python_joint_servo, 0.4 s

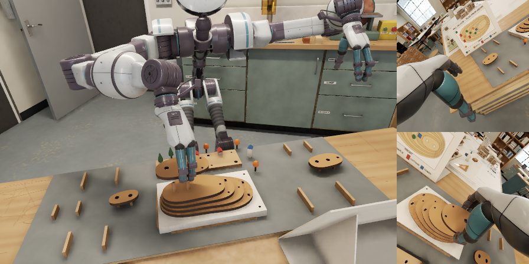R joints 127 43 -82 91 -113 73 -138, 895 -188 931, -5 -2 -100, 99 11 -5, 76, tips 22 9 153, 30 105 155, 6 106 155. L joints 76 92 -17 122 84 -77 32, 605 475 1041, 0 0 -100, -100 0 0, 119, tips 21 14 152, 30 -130 154, 6 -130 154. Torso joints 282. Base. Camera 1500 -213 1393, -85 10 -51, 15 99 -6
right.servo_j([2.210, 0.757, -1.437, 1.581, -1.965, 1.270, -2.403])
right.gripper.move(0.076)
right.move_thumb(0.022, 0.009, 0.153)
right.move_index(0.030, 0.105, 0.155)
right.move_middle(0.006, 0.106, 0.155)
left.servo_j([1.327, 1.612, -0.302, 2.122, 1.469, -1.337, 0.552])
left.gripper.move(0.119)
left.move_thumb(0.021, 0.014, 0.152)
left.move_index(0.030, -0.130, 0.154)
left.move_middle(0.006, -0.130, 0.154)
torso.move(0.282)
base.move(0.000, 0.000, 0.000)

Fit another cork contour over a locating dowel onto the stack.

right.servo_j([2.188, 0.735, -1.446, 1.583, -1.995, 1.257, -2.372])
right.gripper.move(0.061)
right.move_thumb(0.023, 0.025, 0.153)
right.move_index(0.030, 0.094, 0.155)
right.move_middle(0.006, 0.100, 0.154)
left.servo_j([1.326, 1.617, -0.305, 2.122, 1.473, -1.330, 0.552])
